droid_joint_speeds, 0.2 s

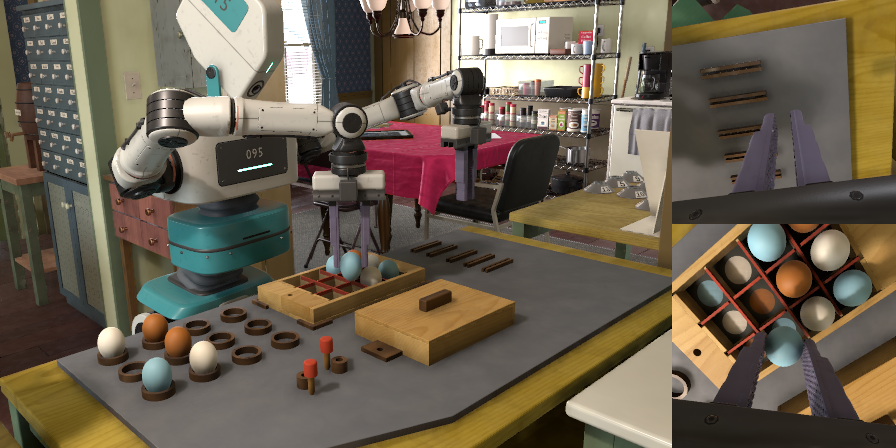R joints 118 17 -110 80 -62 85 -74, 501 -78 99, 0 0 -100, 77 64 0, 40. L joints 121 58 -105 89 106 -101 26, 471 360 137, 0 0 -100, 9 100 0, 16. Torso joints 284. Base. Camera 1308 -964 494, -66 70 -26, 73 68 -3

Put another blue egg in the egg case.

[-0.13, 0.01, -0.05, 0.05, -0.10, -0.13, 0.03, 0.72, 0.00, 0.00, 0.00, 0.00, 0.00, 0.00, 0.00, 0.88, 0.000, 0.000, 0.000, 0.00]
